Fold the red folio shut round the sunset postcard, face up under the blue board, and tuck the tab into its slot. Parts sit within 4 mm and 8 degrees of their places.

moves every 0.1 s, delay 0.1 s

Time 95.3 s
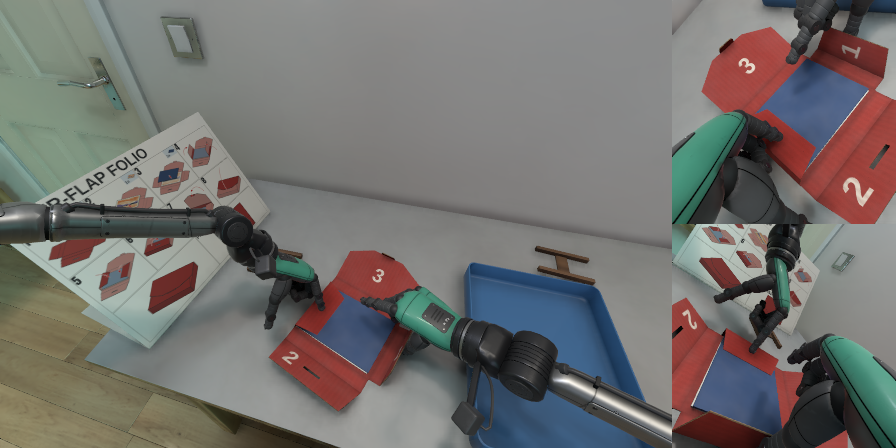C544 R522625315462587533435450557069t515489623i515603624m506544574r490540566l481535561e617574233 L480628324494593464416476451066t515509624i517400626m506457574r490460566l481466561e400540288 E504538

R487493517488494502500
R485497519486495500500
R483503519485495500500
R483506519484495500500
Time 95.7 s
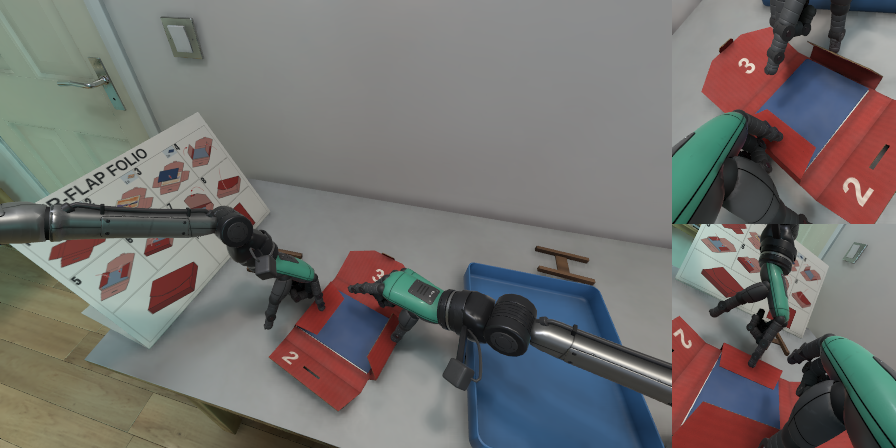C544 R516622321459589517432457560070t515489623i515603624m506544574r490540566l481535561e616569248 L480628324494593464416476451066t515509624i517400626m506457574r490460566l481466561e400540288 E504538

R485511518483496499500
R488514515483496497500
R492515509485498494500
R496514505488499491500
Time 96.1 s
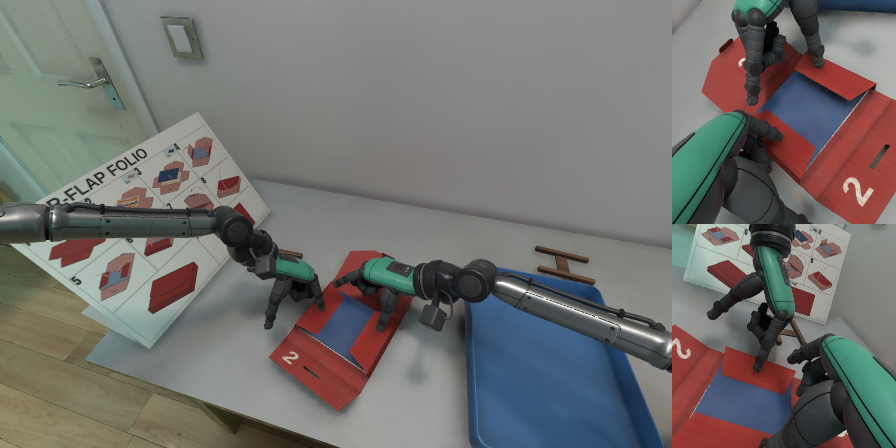C544 R510626327460591493428473564069t516489623i515603624m506544574r490540566l481535561e608570261 L480628324494593464416476451066t515509624i517399626m506457574r490460566l481466561e400540288 E504538

R499513502491500490500
R500512502492500491500
R500508501495501494500
hold
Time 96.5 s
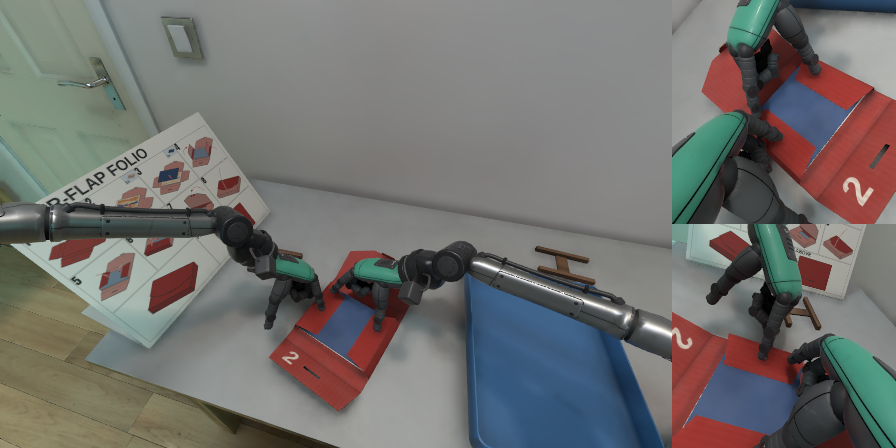C544 R509631328472594479425492566067t516492624i515603624m506544574r490540566l481535561e602570268 L480628324494593464416476451066t515509624i517399626m506457574r490460566l481466561e400540288 E504538

hold
hold
R503505499499500499500 L498504500
R504505498497500497500 L497503500
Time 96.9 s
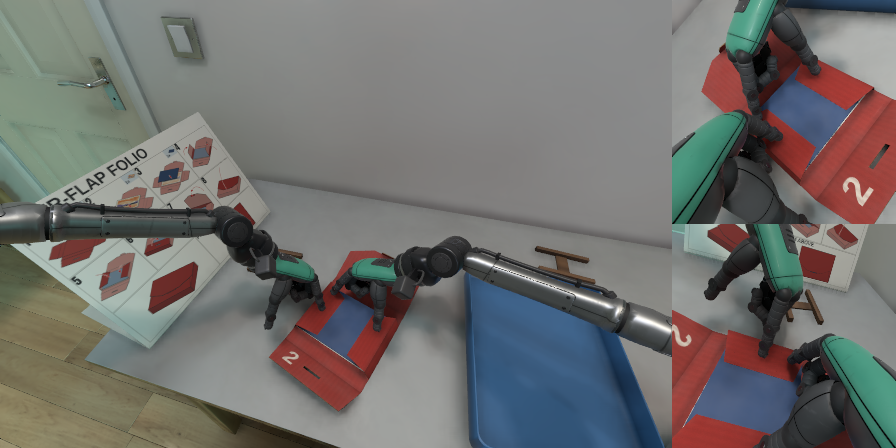C544 R509631328474594477425496566067t516492624i515603624m506544574r490540566l481535561e602569269 L480628324494593464416476451067t515509624i517399626m506457574r490460566l481466561e400540288 E504538

R505506497497500497500 L497503501
R505505496498500498500e502496501 L497503501
R505505497
R503504498 L498503501
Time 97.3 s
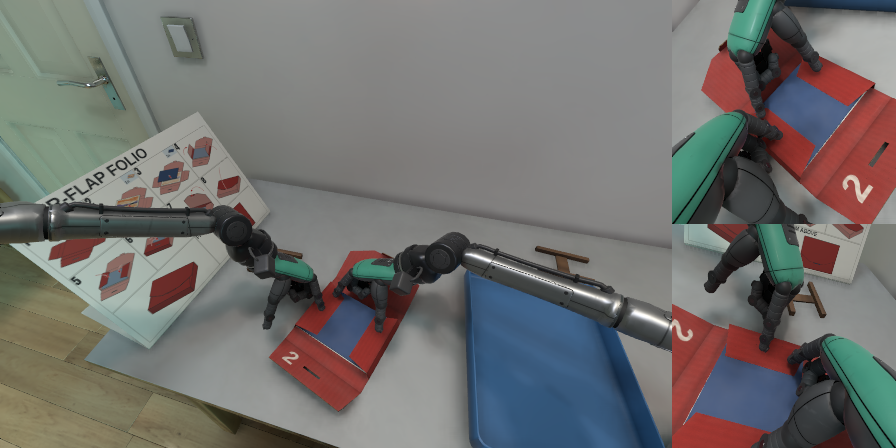C544 R511632327479594473425502566066t517493625i515603624m506544574r490540566l481535561e601568270 L480628324494593463416475451067t515509624i518397625m506457574r490460566l481466561e400540288 E504538

hold
hold
hold
hold
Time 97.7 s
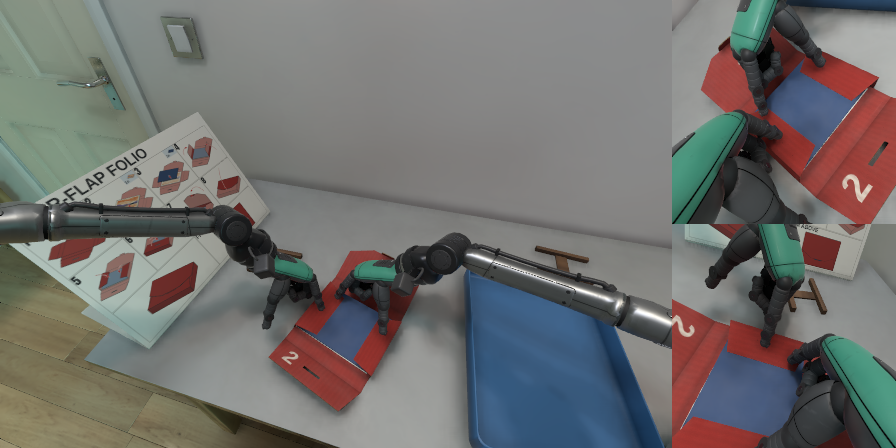C544 R511632326479594473425502566070t517489623i515603624m506544574r490540566l481535561e601568271 L479628324494593463416475451068t515509624i518397625m506457574r490460566l481466561e400540288 E504538

R500504501500500500500
R499505501499500499500
R498505502499500499500
R498505502499500499500
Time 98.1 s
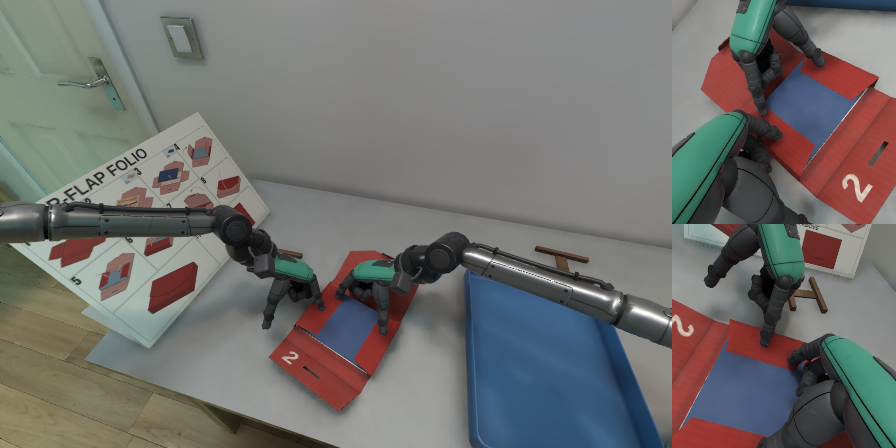C544 R511633327480594472425504566070t517489623i515603624m506544574r490540566l481535561e601568271 L479628324494593463416475451068t515509624i517397625m506457574r490460566l481466561e400540288 E504538

R498505501t499500500i500501500
Ri500503499
R499506500t500499500i499504499
Ri499505498
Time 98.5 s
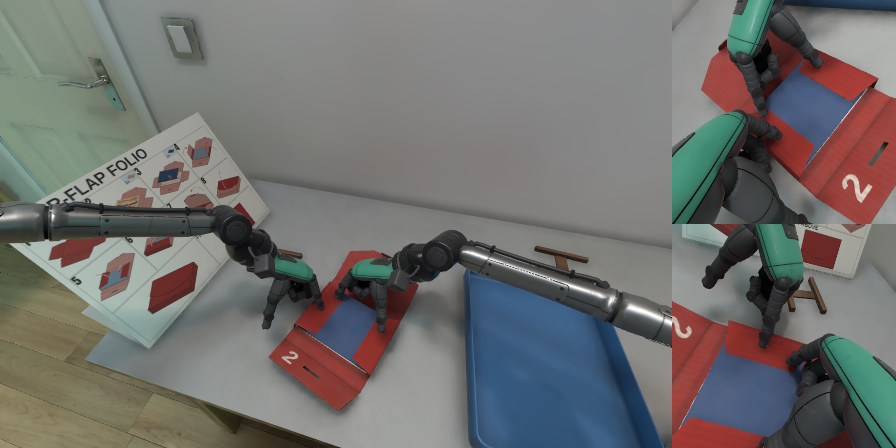C544 R510632328480594472425504566068t516489624i515601625m506544574r490540566l481535561e600568272 L479628324493593463416475451067t515509624i517397625m506457574r490460566l481466561e400540288 E504538

Ri499506498
hold
hold
hold
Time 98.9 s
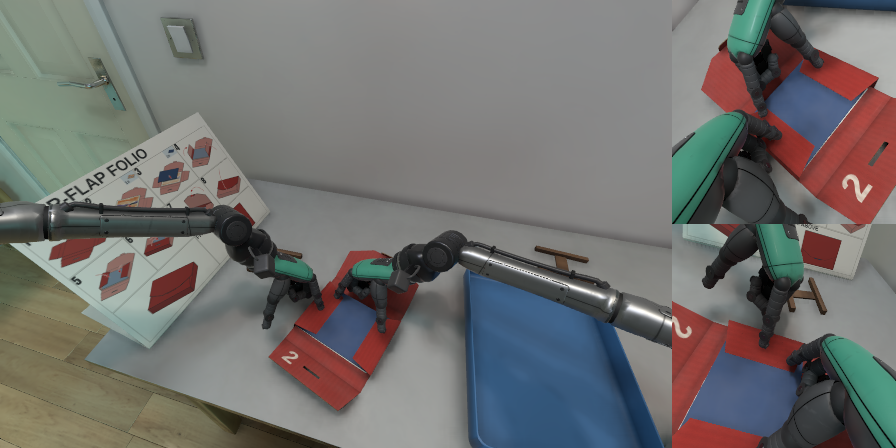C544 R510633328480594473425503566070t516489623i515602625m506544574r490540566l481535561e600568272 L479628324494593464417475451067t515509624i516398625m506457574r490460566l481466561e400540288 E504538

R498505500
R497505500 L499502501500501501500
L497495502503507501500
L495487503506513500500e495492497
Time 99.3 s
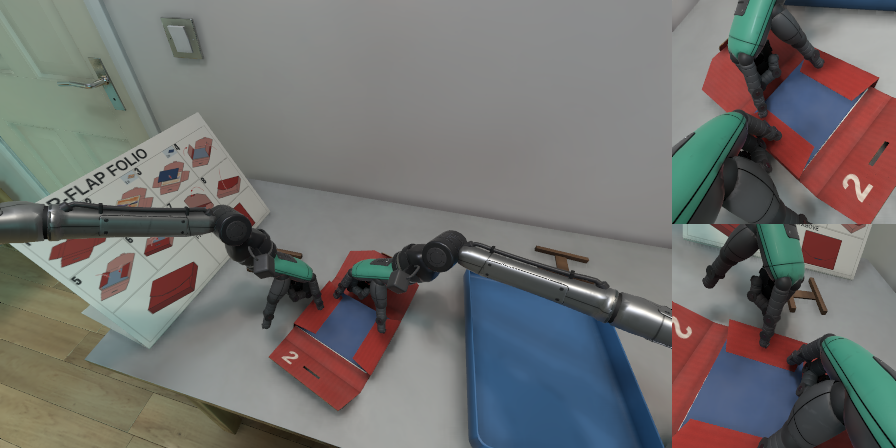C544 R510633328480594473425503566070t516488623i515602625m506544574r490540566l481535561e600568272 L479628324493593464416475451067t515509624i516398625m506457574r490460566l481466561e399540288 E504538

L493484500509517499500e492491494
Ri499500500 L489489494510518499500e488494490
Ri499498500 L486494489510518498500e484497486
L484498486509518498500
